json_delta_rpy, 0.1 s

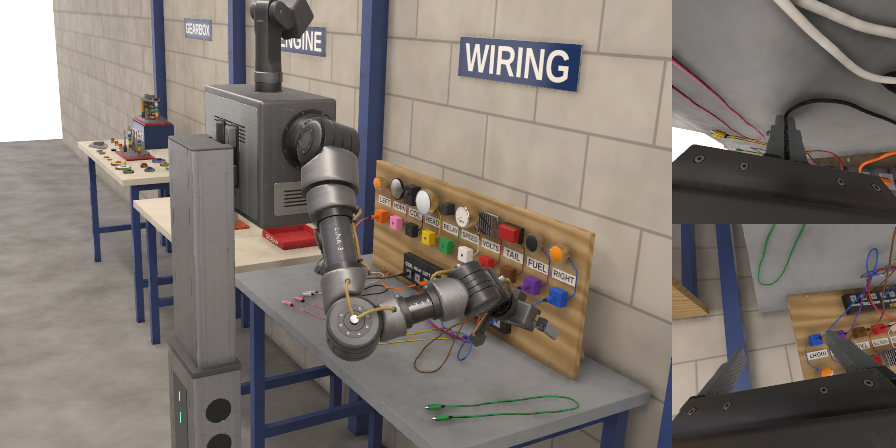R 447 -474 233, 80 22 -57, -27 96 0, 110. L 440 286 22, 4 -64 -77, 100 7 0, 3. Base. Camera -626 -1584 865, 46 85 -27, 88 -47 3

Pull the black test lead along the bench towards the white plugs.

{"left": {"position": {"x": -0.8, "y": 2.1, "z": -0.1}, "rotation": {"roll": 0.0, "pitch": 0.0, "yaw": 0.3}, "grip": 0.00}}
